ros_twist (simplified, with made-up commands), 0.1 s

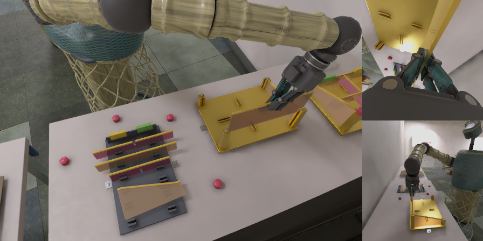R 858 24 194, -18 -36 -92, 88 -48 1, 4. Base. Camera 953 -491 736, -40 42 -82, 74 68 -1

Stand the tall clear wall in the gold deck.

twist: {linear: {x: 0.001, y: -0.001, z: -0.033}, angular: {x: 0.00, y: 0.00, z: 0.00}}
gripper: {position: 0.000}
cmd_vel: {linear: {x: 0.000, y: 0.000}, angular: {z: 0.00}}
